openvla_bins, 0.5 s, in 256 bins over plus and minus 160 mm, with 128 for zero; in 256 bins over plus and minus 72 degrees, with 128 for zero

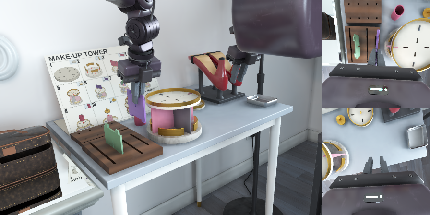R 266 -102 1007, -10 80 59, 90 -19 40, 21. L -69 -26 829, -11 82 56, 85 -22 49, 4. Base. Camera 389, -6 -95 -32

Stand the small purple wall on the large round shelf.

128 128 128 128 128 128 48 152 69 136 133 197 151 1 128 128 128
